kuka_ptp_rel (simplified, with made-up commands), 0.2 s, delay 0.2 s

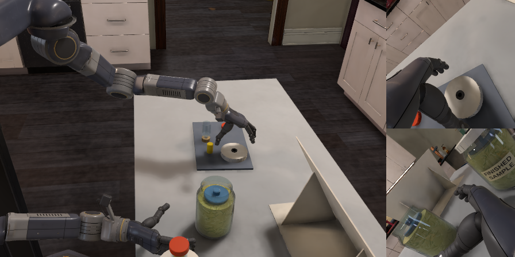R joints 36 4 -78 69 62 33 36, 521 41 89, 64 77 -3, 77 -64 0, 96, tips 15 -24 116, 21 118 117, 4 118 118, -13 119 114, -28 115 94. L joints 65 47 -66 69 26 -58 27, 560 476 70, -1 0 -100, -87 -49 0, 96, tips 15 18 119, 21 -112 121, 4 -112 122, -12 -113 118, -28 -110 98. Torso joints 645. Base. Camera 766 -584 856, -27 78 -57, 94 34 2

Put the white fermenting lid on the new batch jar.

L: PTP_REL {A1 -0.09, A2 0.02, A3 0.06, A4 -0.02, A5 -0.06, A6 -0.18, A7 0.21}
